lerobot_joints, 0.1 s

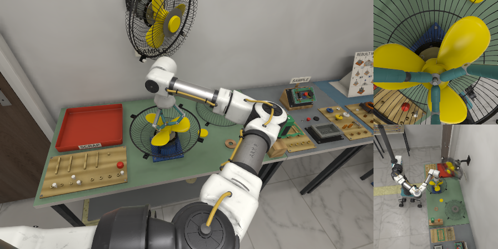R joints 87 42 -82 111 87 -96 -137, 564 -153 950, 0 -1 -100, -91 -42 0, 15, tips 0 -13 167, 12 7 168, -12 7 167. Torso joints 348. Base. Camera -39 -154 1601, 69 -10 -72, -9 -99 6
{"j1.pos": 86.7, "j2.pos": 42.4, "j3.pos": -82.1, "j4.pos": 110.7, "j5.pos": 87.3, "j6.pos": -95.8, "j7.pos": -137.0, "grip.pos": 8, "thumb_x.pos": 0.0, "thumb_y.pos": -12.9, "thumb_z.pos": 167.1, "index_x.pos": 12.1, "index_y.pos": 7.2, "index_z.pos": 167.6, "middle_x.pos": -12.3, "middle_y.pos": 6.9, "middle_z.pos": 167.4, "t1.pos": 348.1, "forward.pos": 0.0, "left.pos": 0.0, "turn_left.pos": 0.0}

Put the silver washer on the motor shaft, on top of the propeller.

{"j1.pos": 86.7, "j2.pos": 42.3, "j3.pos": -82.1, "j4.pos": 110.6, "j5.pos": 87.3, "j6.pos": -95.8, "j7.pos": -137.1, "grip.pos": 6, "thumb_x.pos": 0.0, "thumb_y.pos": -11.4, "thumb_z.pos": 166.4, "index_x.pos": 10.5, "index_y.pos": 6.6, "index_z.pos": 166.7, "middle_x.pos": -10.6, "middle_y.pos": 5.5, "middle_z.pos": 166.7, "t1.pos": 348.1, "forward.pos": 0.0, "left.pos": -0.2, "turn_left.pos": 0.0}
